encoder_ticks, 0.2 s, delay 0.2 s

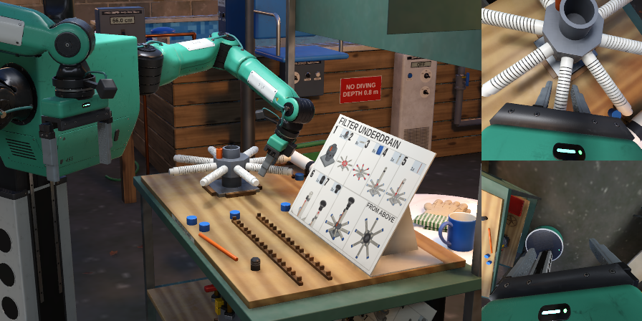R joints -17 128 25 118 -56 76 -142, 461 -349 355, 0 0 -100, 0 -100 0, 110. L joints 76 96 -98 115 -85 94 -152, 289 532 91, -46 -8 -89, -17 99 0, 39. Torso joints 696. Base. Camera 1329 -1158 698, -53 80 -28, 83 55 -1
1849,3501,2332,3393,1405,2917,435,110,2913,3136,935,3354,1084,3115,323,39,696,0,0,2048

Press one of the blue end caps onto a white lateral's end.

1850,3500,2332,3394,1405,2917,435,110,2915,3136,940,3352,1090,3124,322,38,696,0,0,2048
